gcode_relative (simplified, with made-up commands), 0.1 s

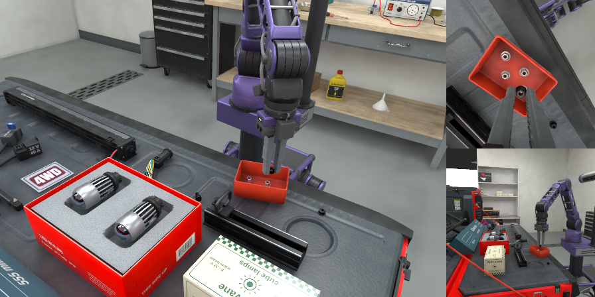R 396 295 939, 0 0 -100, -83 56 0, 15. Camera 936 556 1376, -67 -49 -55, -61 79 3

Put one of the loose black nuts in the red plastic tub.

G91 G1 X-0.1 Y0.0 Z-10.0 A0.0 B0.0 C1.0 S0.0
